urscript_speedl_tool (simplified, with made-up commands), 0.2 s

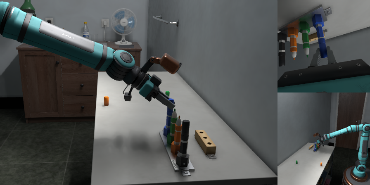R 123 350 926, 81 58 -7, 9 0 100, 20. Camera 478, 1 32 95, 100 -3 0

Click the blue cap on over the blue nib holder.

speedl(in_tool([-0.001, 0.001, -0.002, 0.00, -0.02, 0.00]), a=5)
rq_move(178)
